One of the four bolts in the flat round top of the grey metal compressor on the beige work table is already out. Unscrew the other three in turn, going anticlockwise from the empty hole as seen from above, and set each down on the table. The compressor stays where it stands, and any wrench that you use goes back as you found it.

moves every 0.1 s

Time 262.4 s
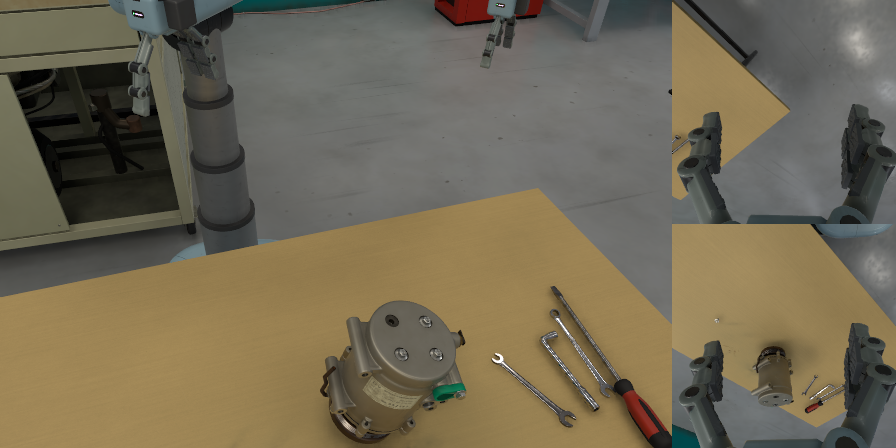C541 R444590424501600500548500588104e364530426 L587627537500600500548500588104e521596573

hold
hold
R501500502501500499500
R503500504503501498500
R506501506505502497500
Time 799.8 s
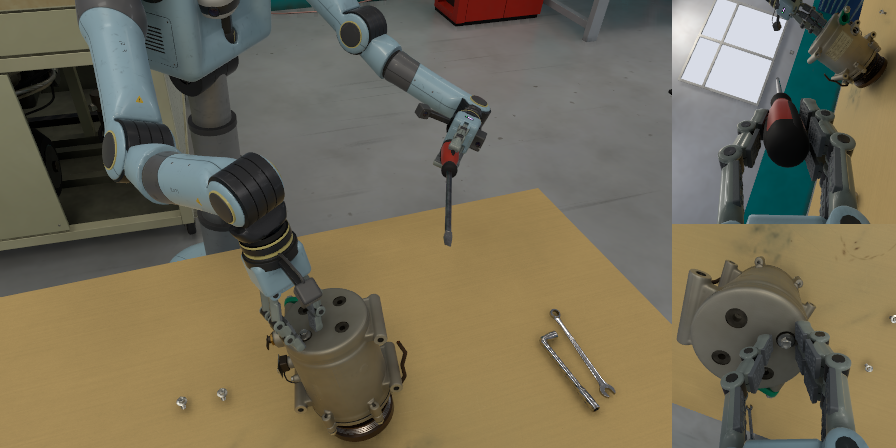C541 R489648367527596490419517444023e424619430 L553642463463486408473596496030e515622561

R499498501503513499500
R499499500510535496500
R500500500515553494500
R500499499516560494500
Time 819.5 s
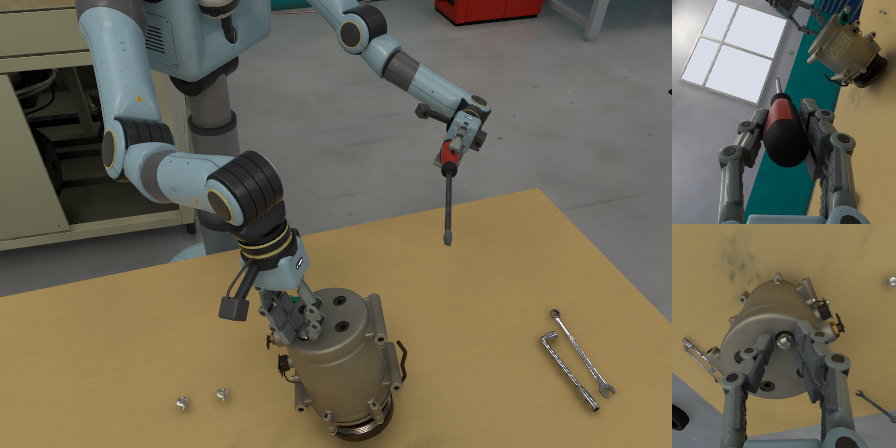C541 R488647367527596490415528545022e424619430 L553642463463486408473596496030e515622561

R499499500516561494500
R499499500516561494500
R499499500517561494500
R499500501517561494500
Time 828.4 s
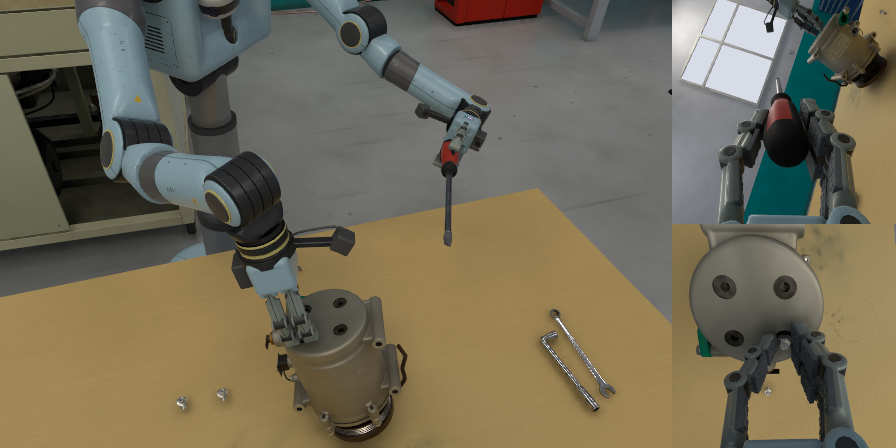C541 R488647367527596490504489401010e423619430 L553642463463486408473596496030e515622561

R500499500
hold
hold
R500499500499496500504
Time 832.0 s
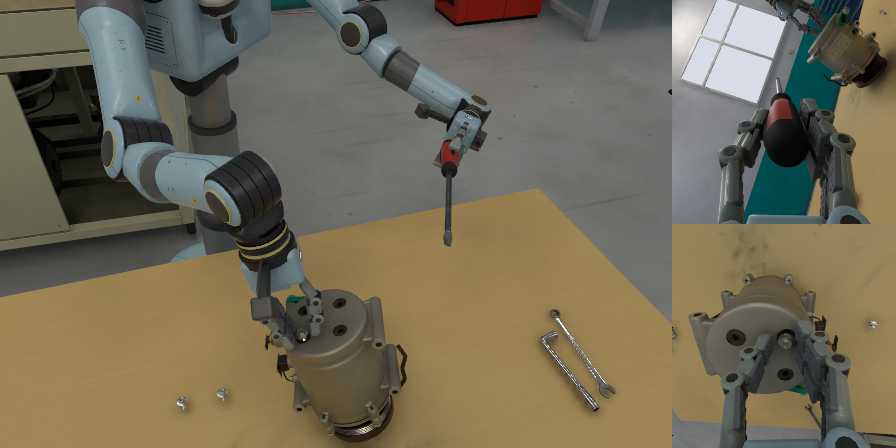C541 R488646366527596490404526493023e424618429 L553642463463486408473596496030e515622561

R499499500516561494500
R499499500517561494500
R499500500517561494500
R499500500517561494500
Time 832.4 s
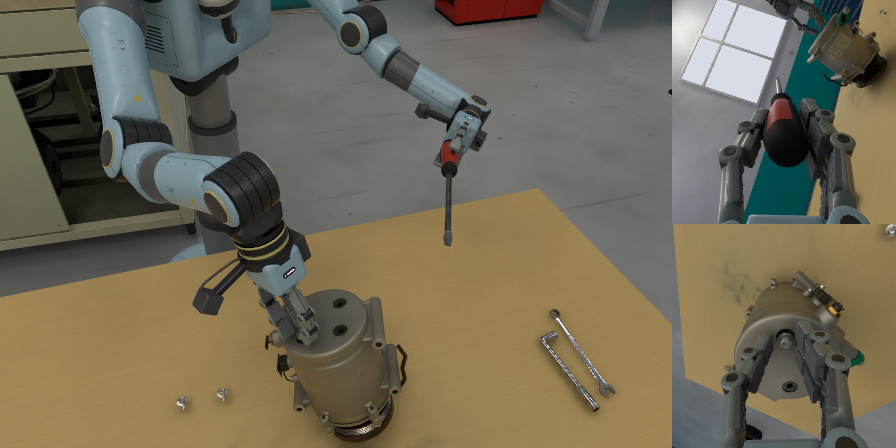C541 R488646366527596490443524579023e423618429 L553642463463486408473596496030e515622561

R499499501516561494500
R499499501516561494500
R499499501516561494500
R499500500517561494500
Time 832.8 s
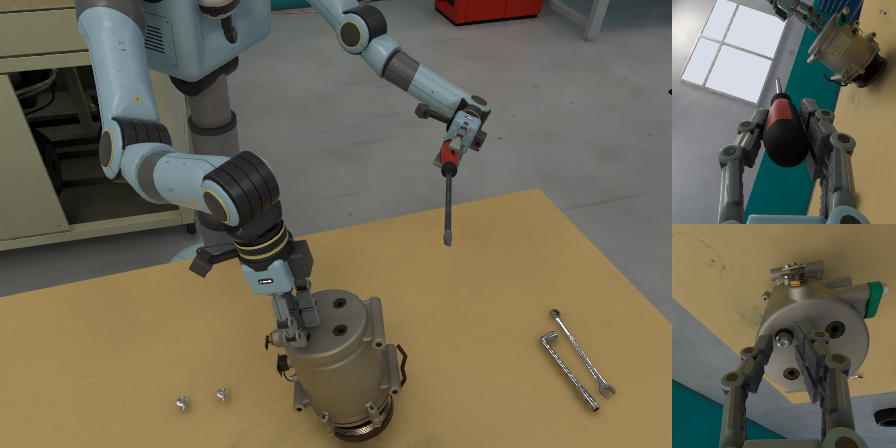C541 R488646366527596490513507599023e423619429 L553642463463486408473596496030e515622561

R499499500517561494500
R499499501517561494500
R500499501517561494500
R500500501517561494500
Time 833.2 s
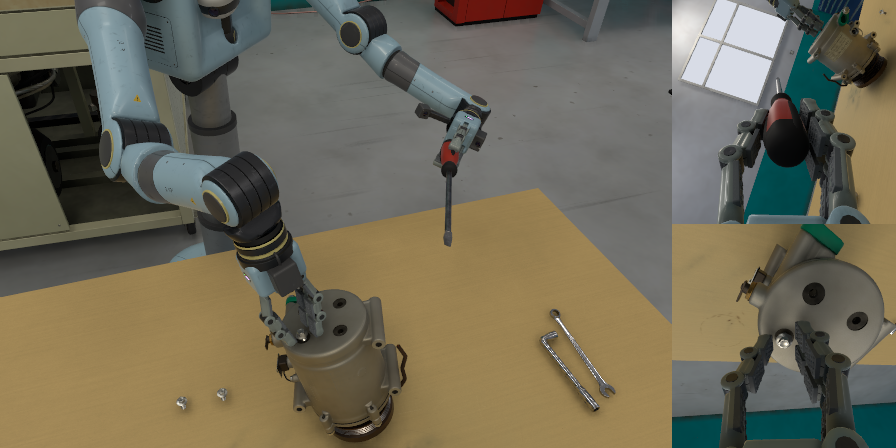C541 R488646366527596490586480546023e423618429 L553642463463486408473596496030e515622561

R500499501516561494500
R499500501516561494500
R499499501516561494500
R500499501517561494500
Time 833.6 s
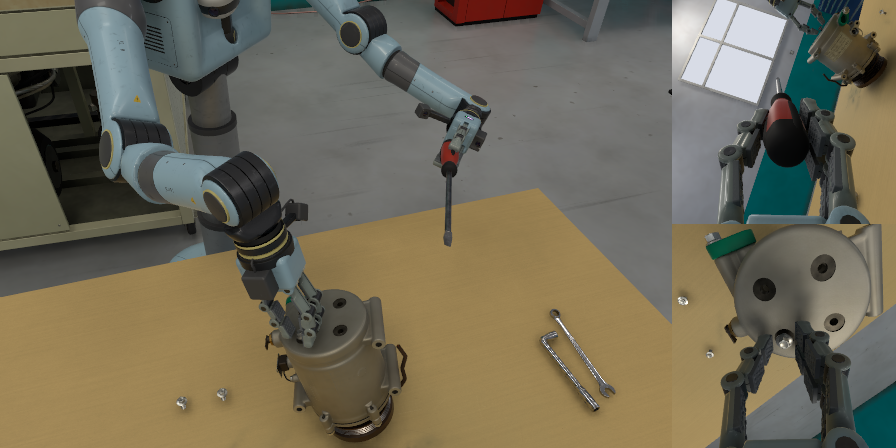C541 R487647366527596490588471462023e423619429 L553642463463486408473596496030e515622561

R500499501517561494500
R500499501516561494500
R500499501516561494500
R500499501515557494500
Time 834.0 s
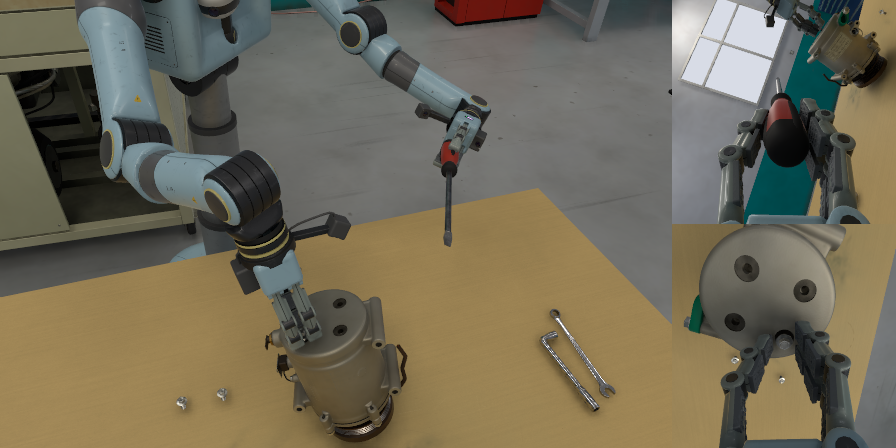C541 R488646367527596490527483405023e423619430 L553642463463486408473596496030e515622561

R500499501510537496500
R500499500504516498500
hold
R499499500500500500500
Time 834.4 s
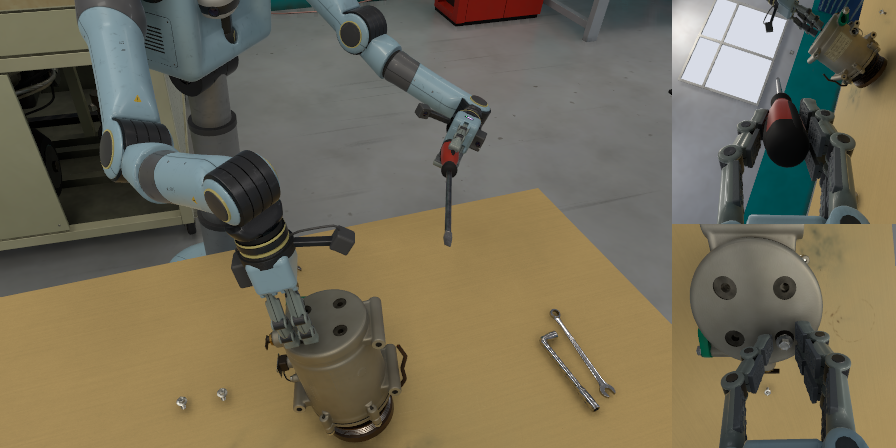C541 R488646367527596490504488401023e423619430 L553642463463486408473596496030e515622561

hold
R499500501500500500483
R500500501
hold
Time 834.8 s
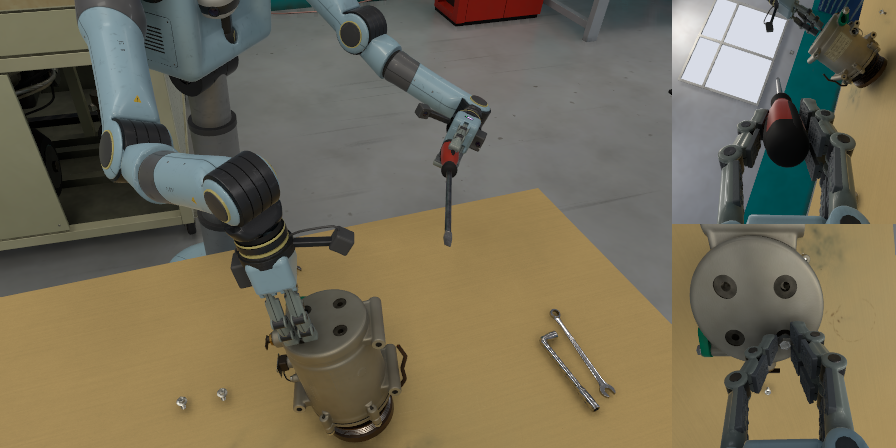C541 R488647367527596490504489401013e423619430 L553642463463486408473596496030e515622561

hold
hold
hold
R500498500497487501500
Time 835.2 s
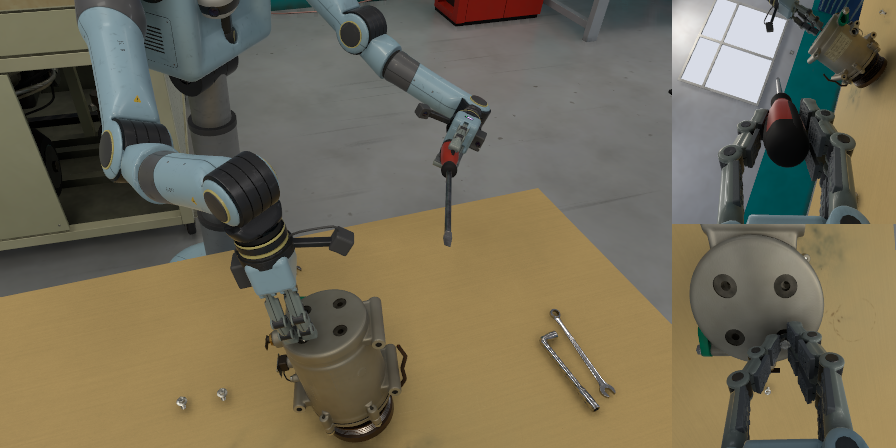C541 R488647367527596490504488401007e423619430 L553642463463486408473596496030e515622561

R500499500491465503500
R500499500486447505500
R500499501483439506500
R500499501483438506500
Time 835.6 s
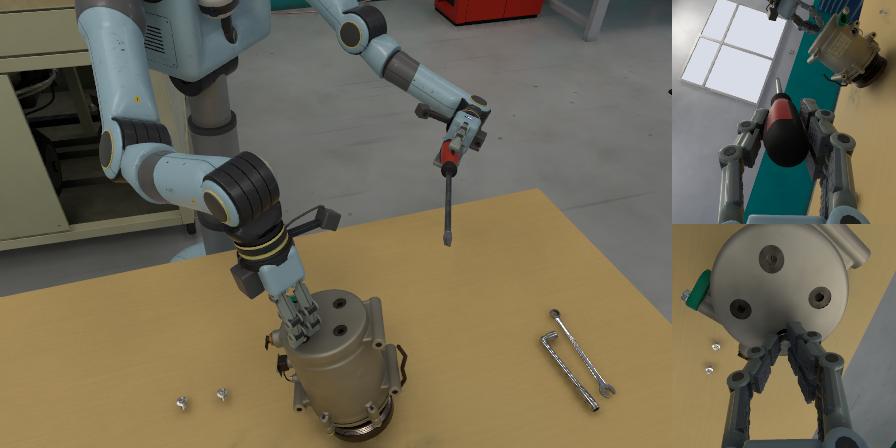C541 R487647367526596490568474431007e423619429 L553642463463486408473596496030e515622561

R500499500483438506500
R500499499484438506500
R500499500484438506500
R500499500484438506500
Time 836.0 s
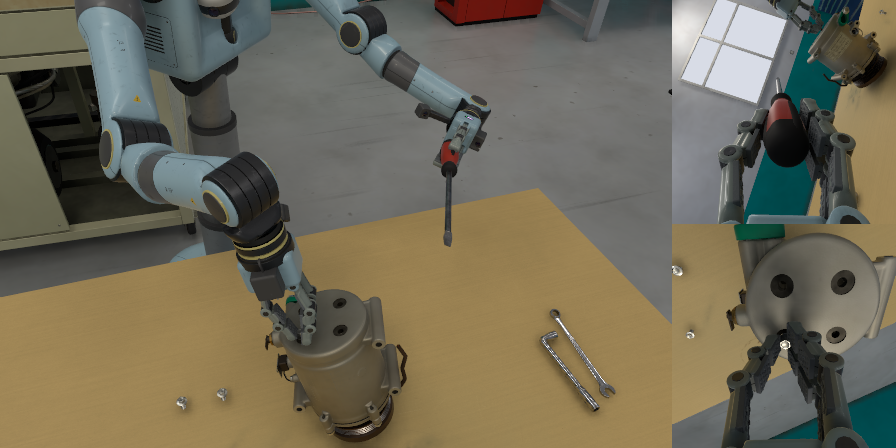C541 R487647366526596490596475511007e423618429 L553642463463486408473596496030e515622561

R501499500483438505500
R501499500484439505500
R501499500484439506500
R501499500483439506500
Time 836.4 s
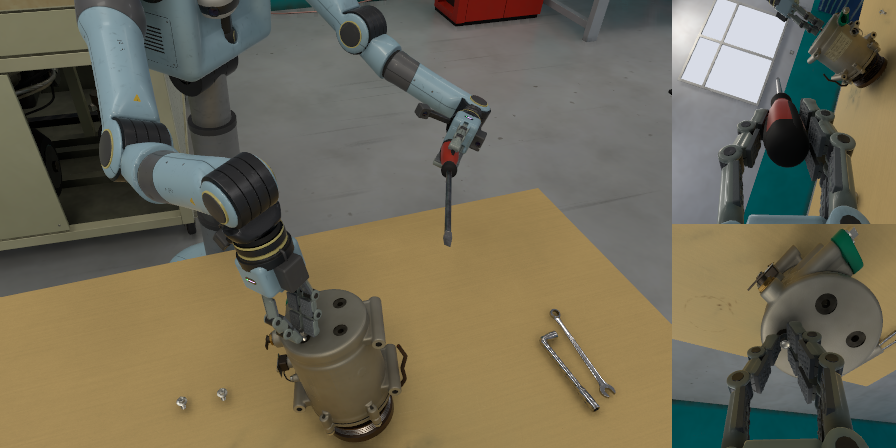C541 R487647366527596491555493583007e423618429 L553642463463486408473596496030e515622561

R501499501483439506500
R501499501483439506500
R501499501484439506500
R500499500484439506500
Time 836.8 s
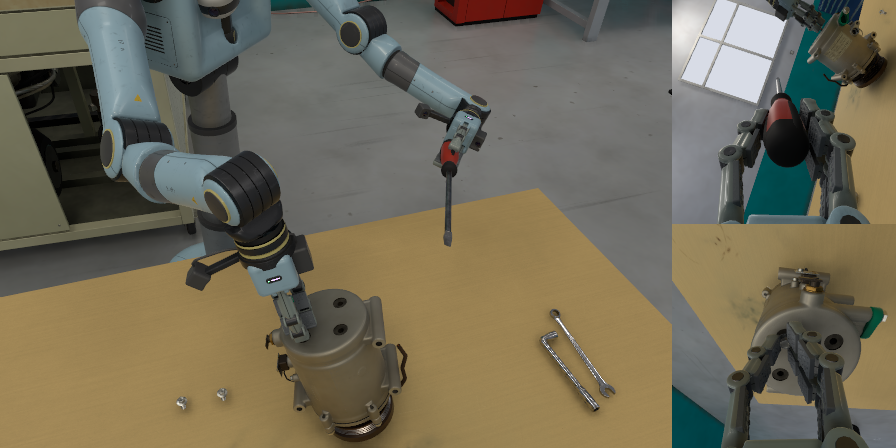C541 R488646366526596490475516596007e423618429 L553642463463486408473596496030e515622561

R500499500484439506500
R500499501483439505500
R500499501483439505500
R500499501483439506500
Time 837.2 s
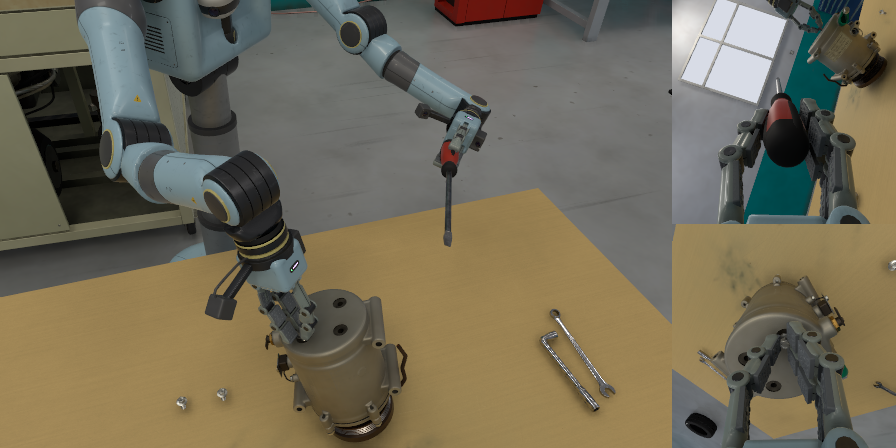C541 R488646366527596490413529540007e423618429 L553642463463486408473596496030e515622561

R500499501484439506500
R500499501484439506500
R500499501484439506500
R500499501487451505516
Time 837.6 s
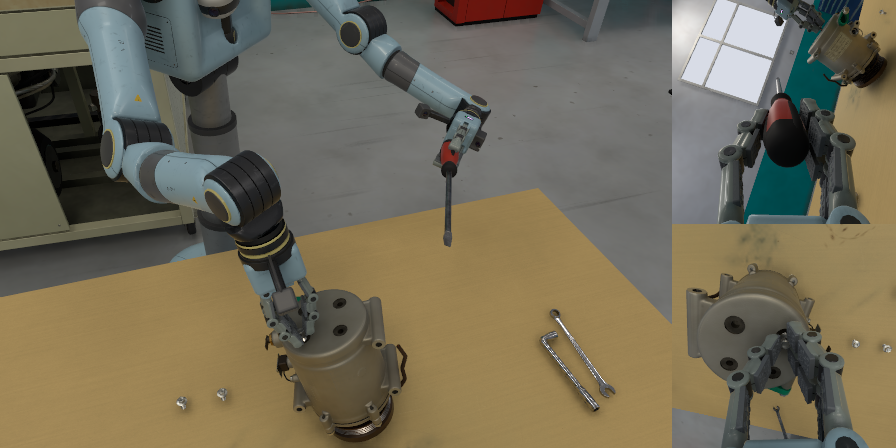C541 R488646367526596490412520457007e423618429 L553642463463486408473596496030e515622561

R500499501493473502500
hold
hold
R499499500503513499500
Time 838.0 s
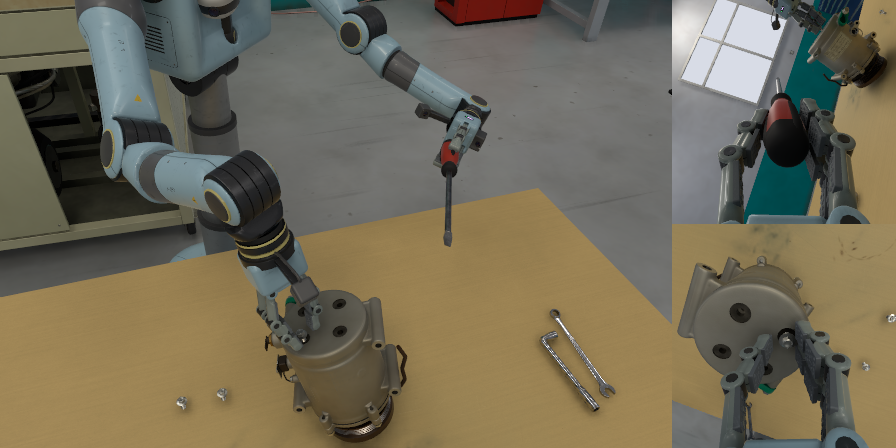C541 R488646367527596490419517445023e423618429 L553642463463486408473596496030e515622561

R499499500509535497500
R500499500514553495500
R500500500516560494500
R499500500517561494500
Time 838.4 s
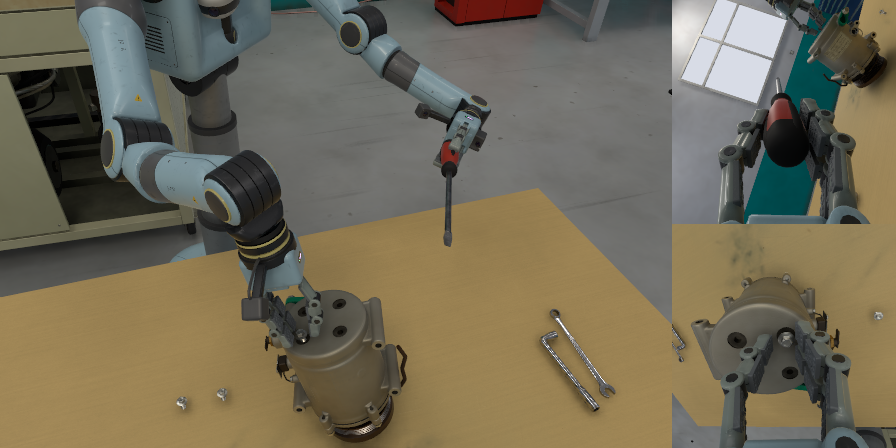C541 R488646366527596490404527503023e424618429 L553642463463486408473596496030e515622561

R499500500517561494500
R499499500516561494500
R500499501516561494500
R499499501516561494500
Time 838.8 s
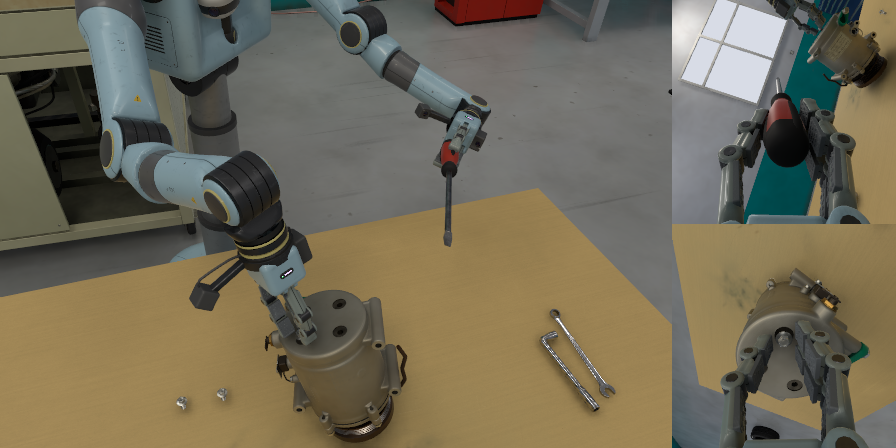C541 R488646366527596490452522585023e423618429 L553642463463486408473596496030e515622561

R499499500517561494500
R499499500517561494500
R499499500517561494500
R499500501516561495500
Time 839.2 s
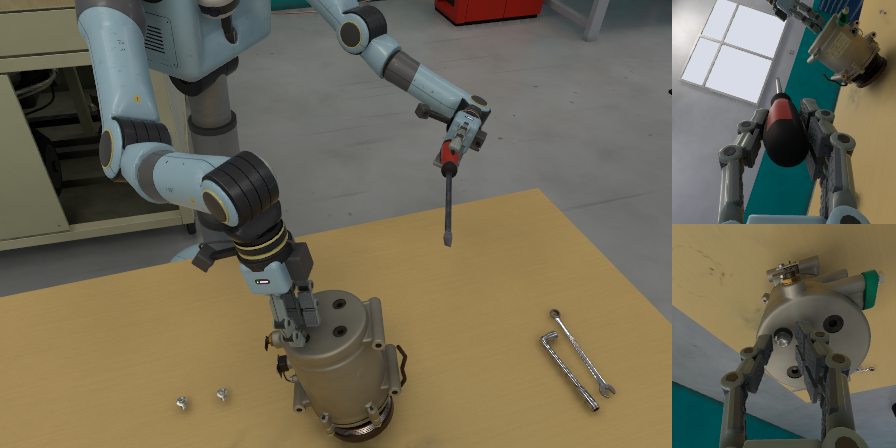C541 R488646366527596490523503597023e423618429 L553642463463486408473596496030e515622561

R499500501517561495500
R499500501517561494500
R499499501516561494500
R499499501516561494500
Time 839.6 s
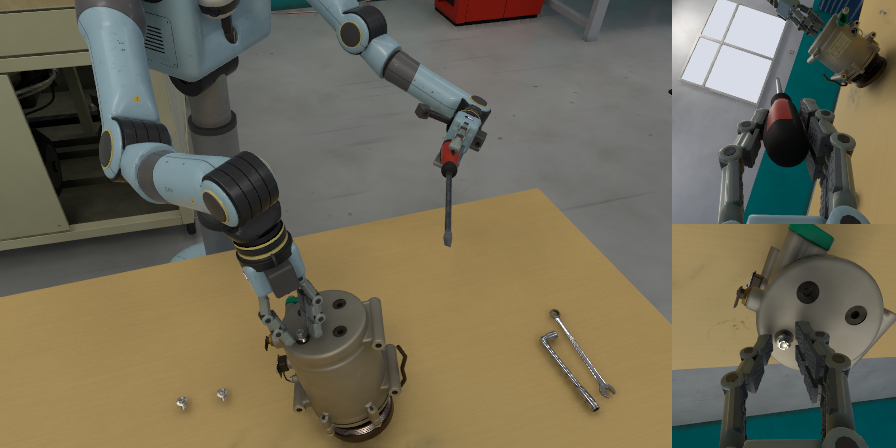C541 R487646366526596490591479537023e423618429 L553642463463486408473596496030e515622561

R500499501516561494500
R500499501516561494500
R500499501516561494500
R500499501517561494500
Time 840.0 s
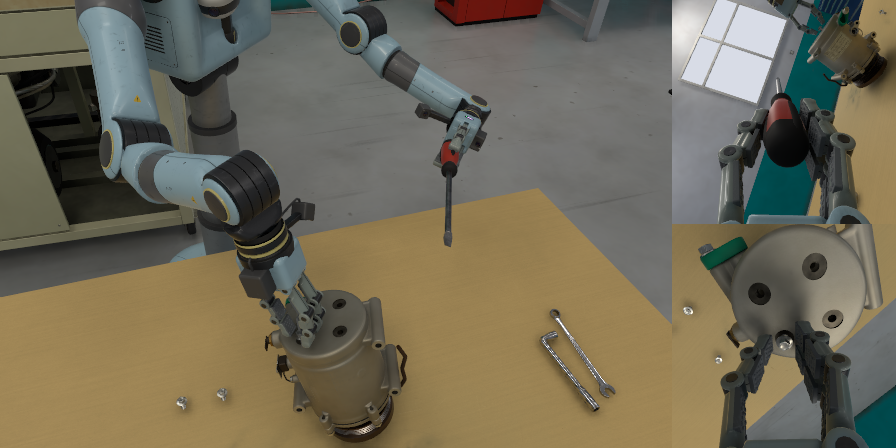C541 R487646367526596490584472453023e423619429 L553642463463486408473596496030e515622561

R500499501517561494500
R500499501516561494500
R500500501516561494500
R500500501513548495500
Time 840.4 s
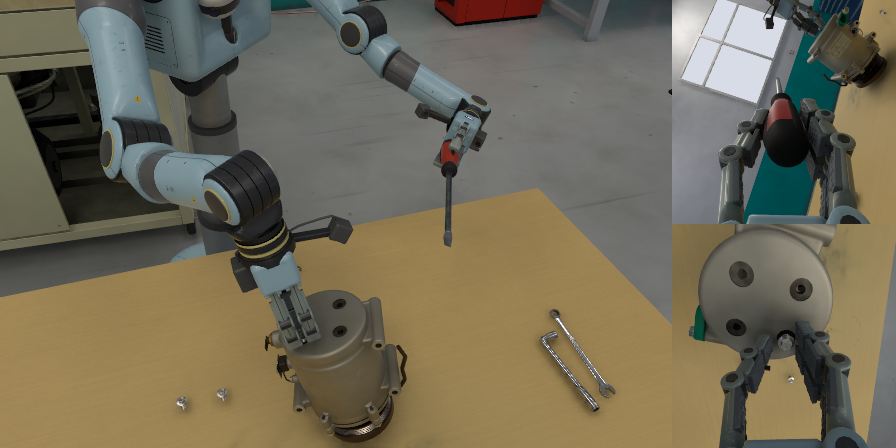C541 R488646367527596490518485403023e423619429 L553642463463486408473596496030e515622561

R500499501507526497500
hold
R499499500500501500500
hold
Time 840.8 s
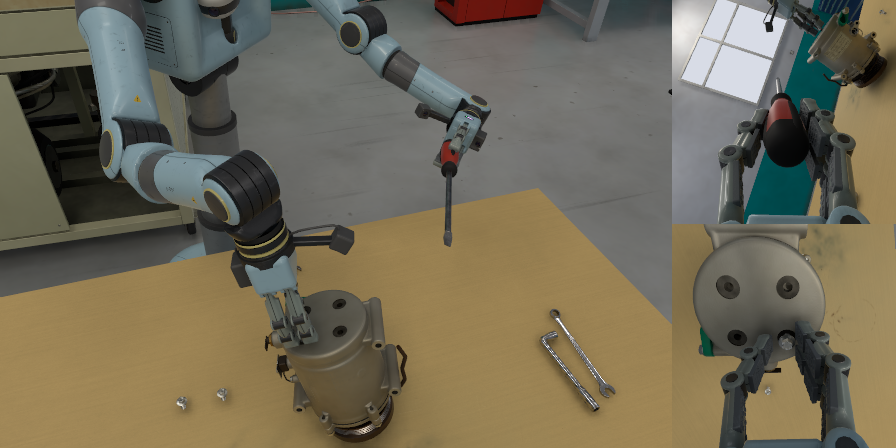C541 R488646367527596490504489401023e423619429 L553642463463486408473596496030e515622561

R499499500501502500500
R500500500504515498500
R500500499508530497500
R500503499510539496500
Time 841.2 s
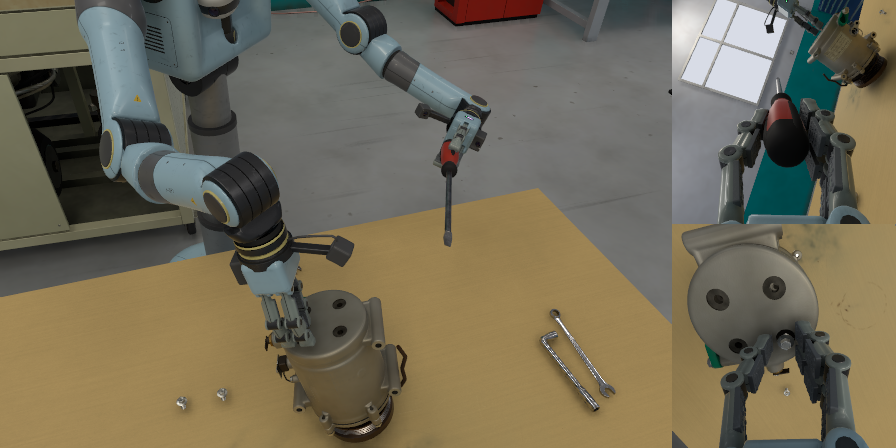C541 R488647366527596490478497403023e423618429 L553642463463486408473596496030e515622561

R501503500510538497487
R501503501507525498500
R500500501503511499500
hold
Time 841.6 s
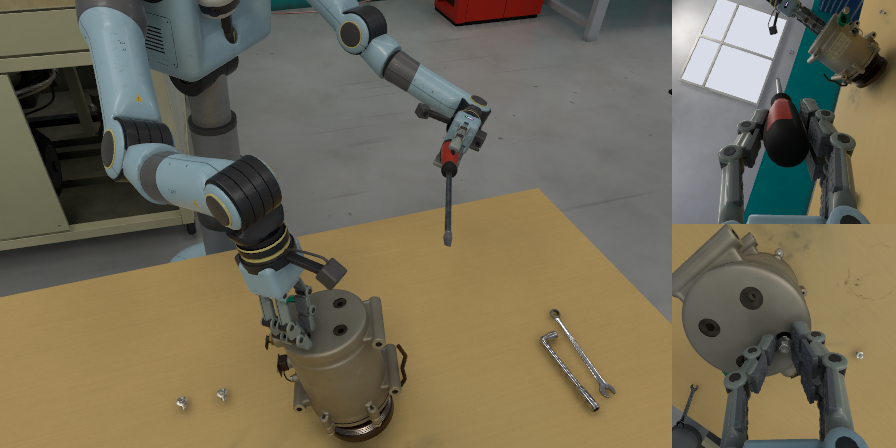C541 R488648366527596490450505414015e424619430 L553642463463486408473596496030e515622561

R499500500499496500500
R499500500494477502500
R499499500488457504500
R499499501485445505500
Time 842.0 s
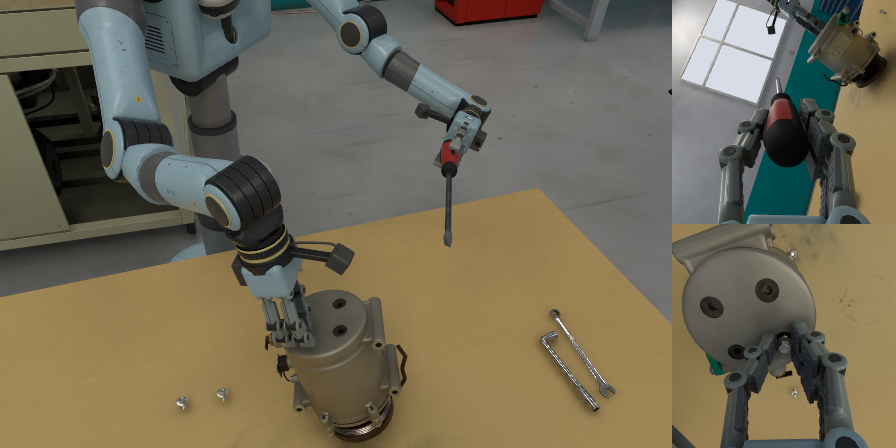C541 R488648366527596490486494401014e423619430 L553642463463486408473596496030e515622561

R499499501484443506500
R499499501484442506500
R499499500485442506500
R499499500485442506500
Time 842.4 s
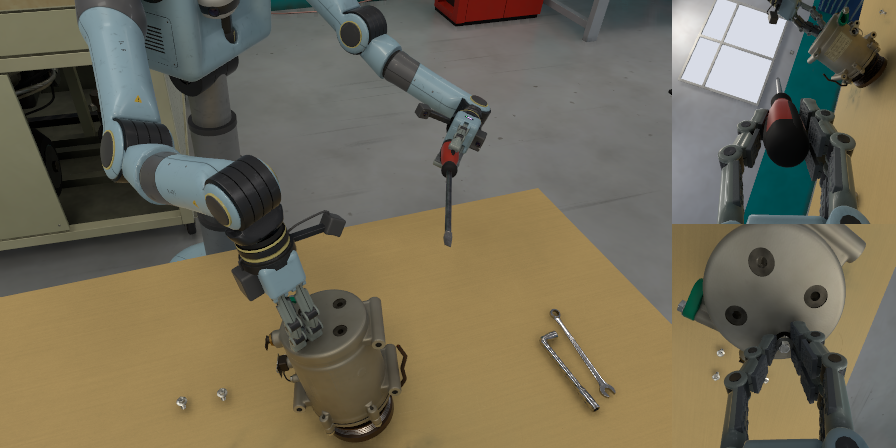C541 R488648366527596490553477418014e423619430 L553642463463486408473596496030e515622561

R499499500485442505500
R499499500484441505500
R499499500484442506500
R499498500484442506500
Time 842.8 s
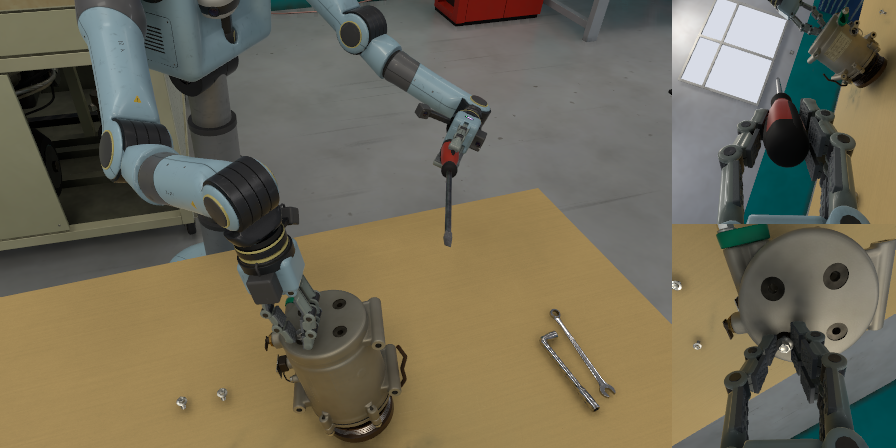C541 R488648366527596490595472487014e423619430 L553642463463486408473596496030e515622561

R500498501485442506500
R500498500485442506500
R500498500484442506500
R500498500484442505500
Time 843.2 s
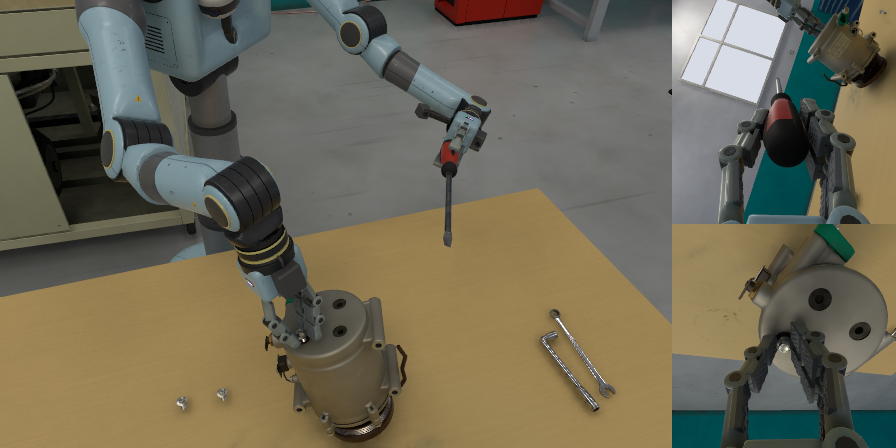C541 R488648366526596490569488571014e423618430 L553642463463486408473596496030e515622561

R500498500484442505500
R500498500484442505500
R500498501484441506500
R500498501484441506500
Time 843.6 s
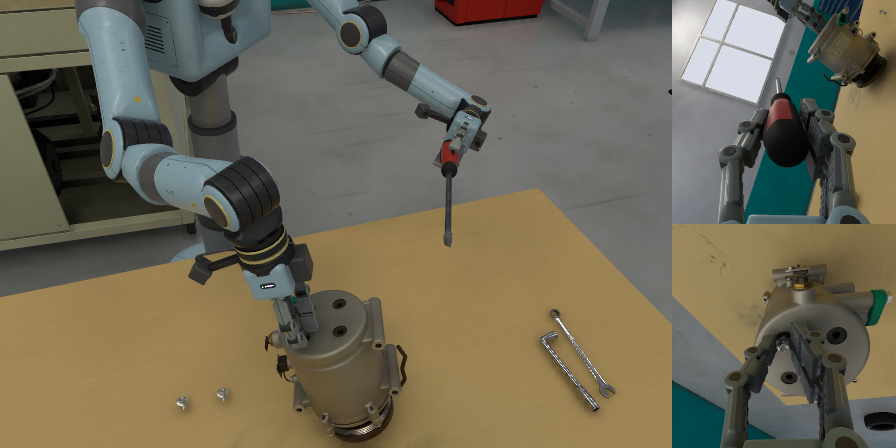C541 R488648366527596490496511599014e423618430 L553642463463486408473596496030e515622561

R500498501484442506500
R500498501484442505500
R500498501484442505500
R500498501485442506500
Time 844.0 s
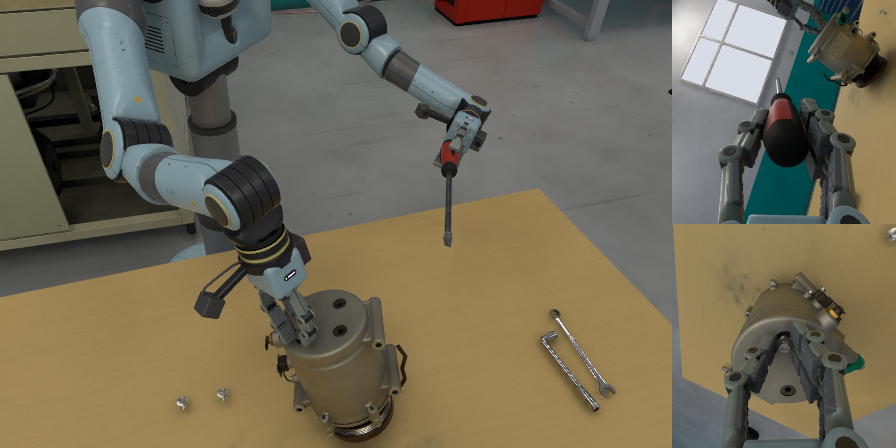C541 R488648366527596490433526570014e423619430 L553642463463486408473596496030e515622561

R500498501485442506500
R500499501484442506500
R500499501484442505500
R500499501484442505500
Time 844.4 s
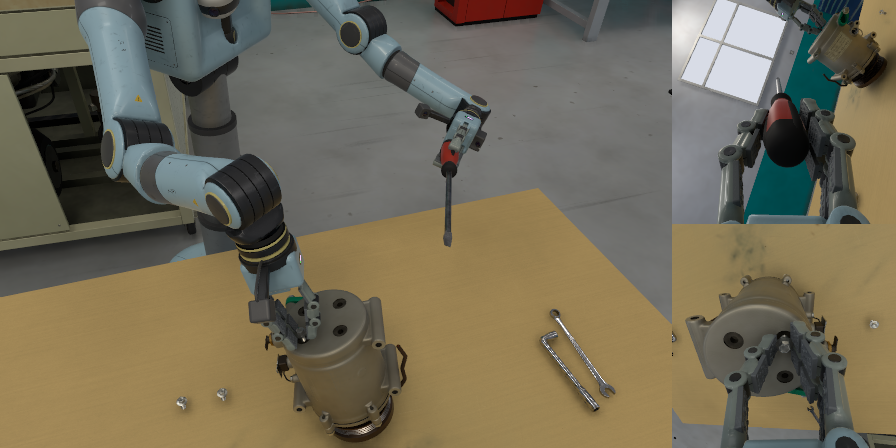C541 R488647366527596490404525485014e424619430 L553642463463486408473596496030e515622561

R500499501486445505500
R499498500490464503500
R499497500496485501500
hold
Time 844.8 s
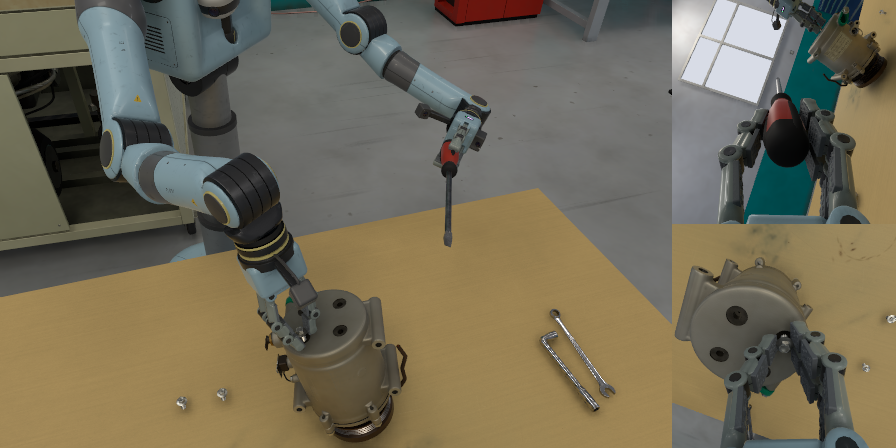C541 R488647366527596490419517444014e423618429 L553642463463486408473596496030e515622561

hold
hold
R498495501
R497490502
R496485502
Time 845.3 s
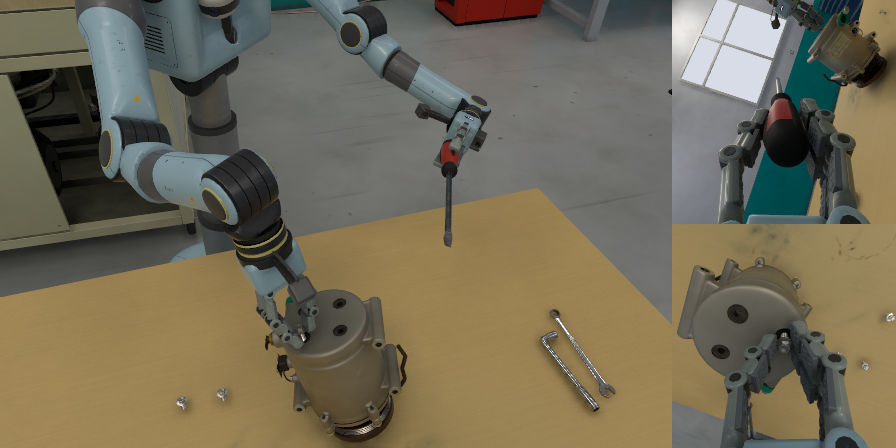C541 R487646366527596490418517445014e423618429 L553642463463486408473596496030e515622561

R496484502
R497489501
R498495501
hold
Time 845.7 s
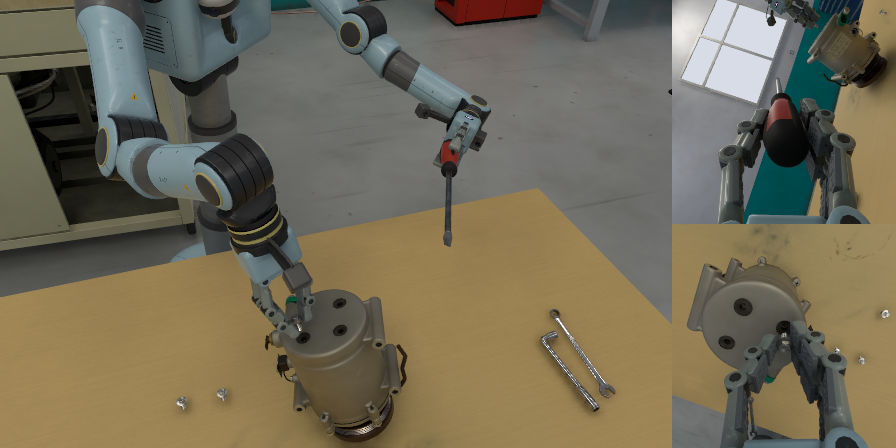C541 R486641367527596490418517445014e422617428 L553642463463486408473596496030e515622561

hold
hold
R491499499501508501500
R482500499502518501500
R470501499504531500500
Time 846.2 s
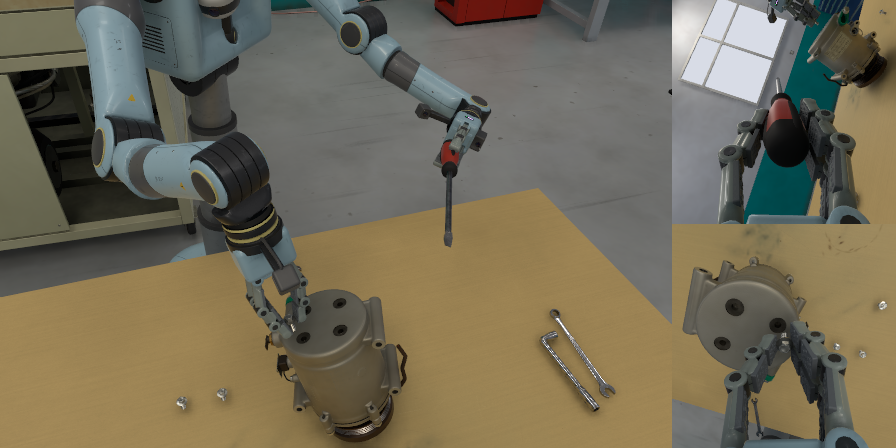C541 R484641367526596489415517451014e419618428 L553642463463486408473596496030e515622561

R462501501505539500500
R457503501505544500500
R455508502506545500500
R453517501507545500500
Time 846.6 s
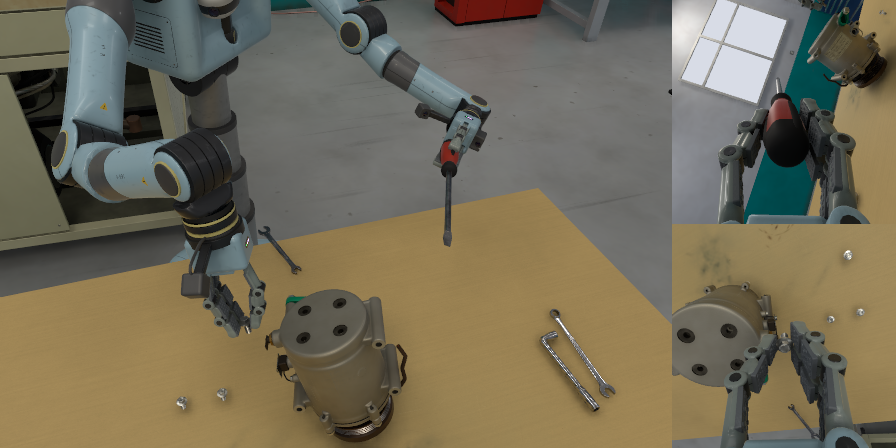C541 R470642367519597483402519502014e403620427 L553642463463486408473596496030e515622561

R450523499508544499500
R449525498508544499500
R449524498508545499500
R453524499508545500500
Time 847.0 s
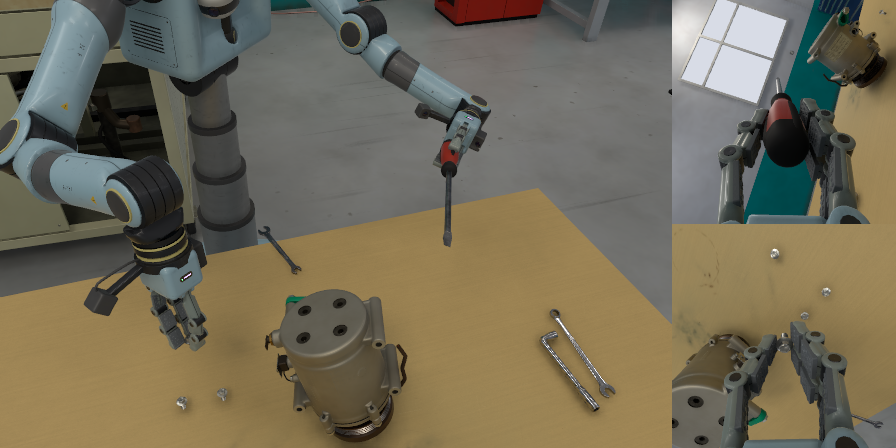C541 R448653366509599486427516566014e384615426 L553642463463486408473596496030e515622561

R458526500508545500500
R463531501507545499500
R466536501506545499500
R467539501506545499500
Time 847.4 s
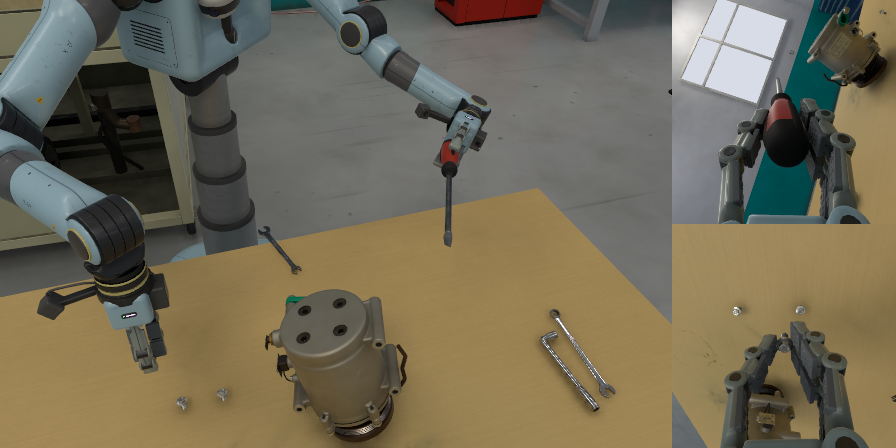C541 R433665367504600492479508597014e373611427 L553642463463486408473596496030e515622561

R469541501505544500500
R476547500504540501500
R486551500503534501500
R495545502502525501500
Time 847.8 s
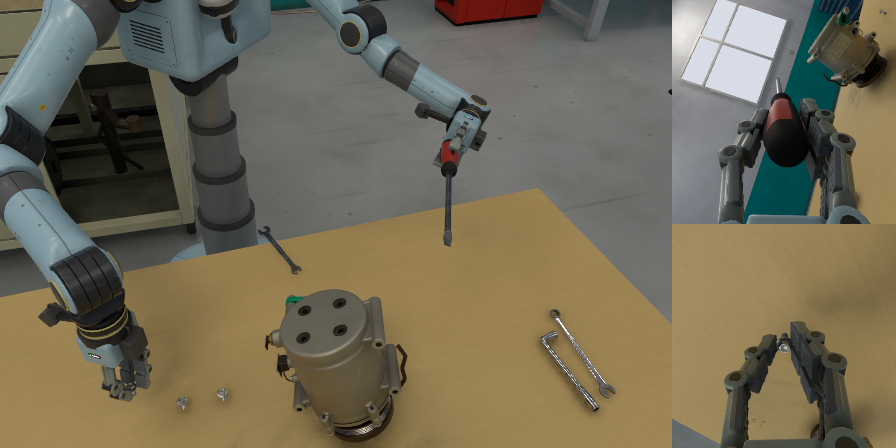C541 R423681366501600498529502596014e374617430 L553642463463486408473596496030e515622561

R500533503501516501500
R501517503501508501500
R501506502
hold
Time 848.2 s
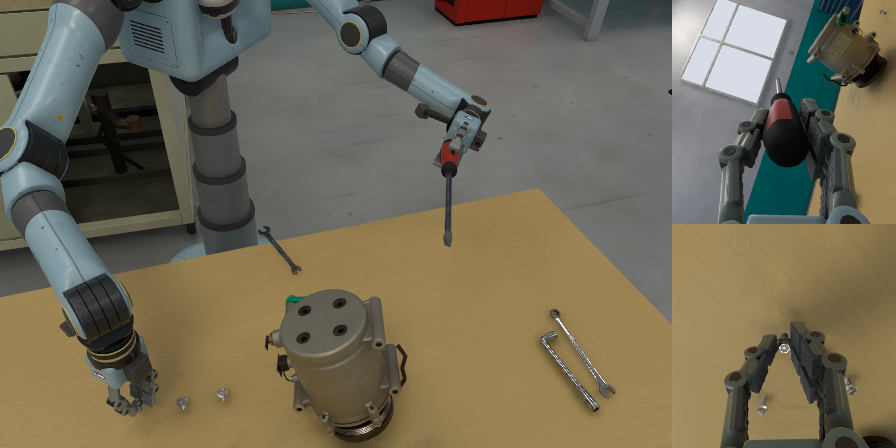C541 R423693367500600500548500588014e378623432 L553642463463486408473596496030e515622561

hold
hold
R500506500501500502500
R499513500501500503500
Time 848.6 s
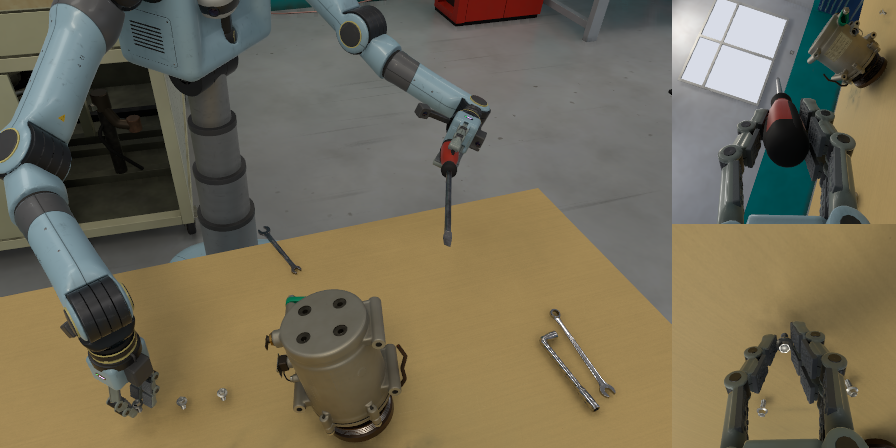C541 R423695367498600501548500588014e379624432 L553642463463486408473596496030e515622561

R500515501501500503500
R500511501
R500508501
R499505500
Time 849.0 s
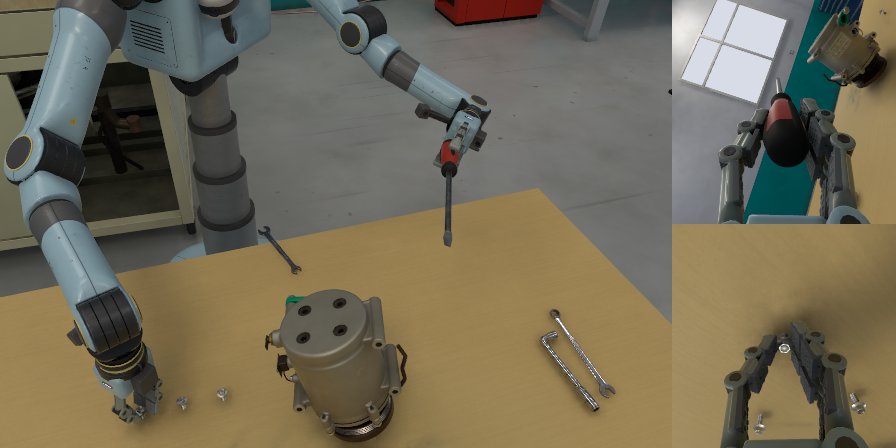C541 R423699367496600502548500588014e384627433 L553642463463486408473596496030e515622561

R500503500
hold
R500501501
hold
hold
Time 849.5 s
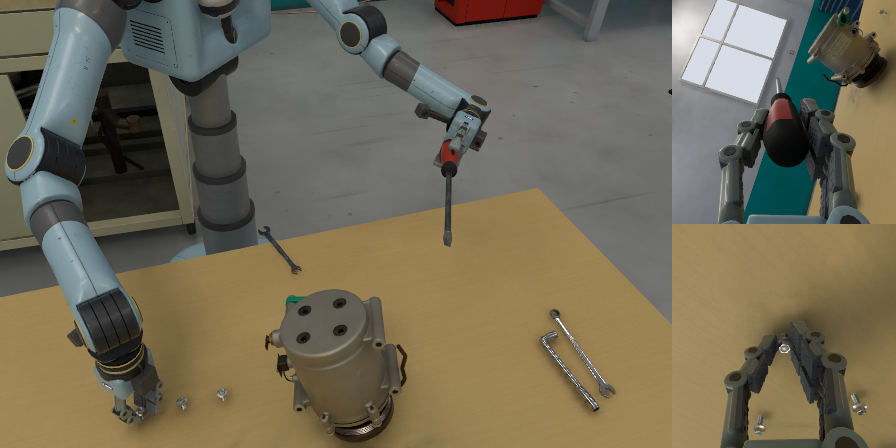C541 R423699367496600501548501588014e384627433 L553642463463486408473596496030e515622561

R500500501
R500500501500500500513
hold
R500499500
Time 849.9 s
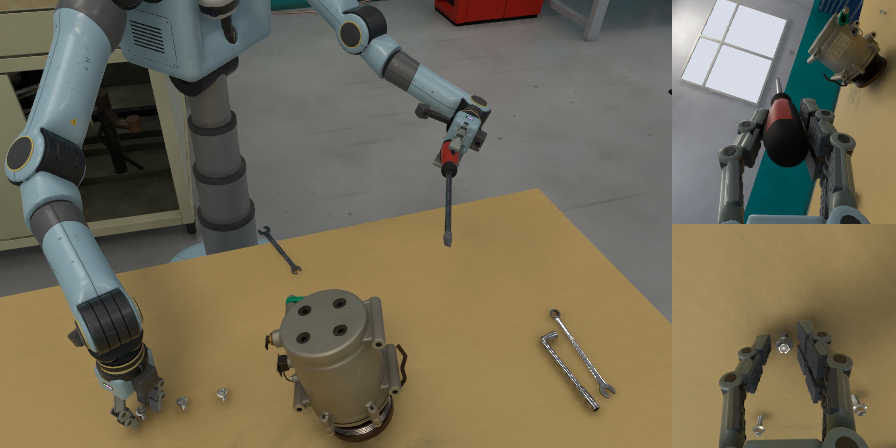C541 R423700367496600501548501588027e384627433 L553642463463486408473596496030e515622561

hold
R499497500
R499486500
R500475500
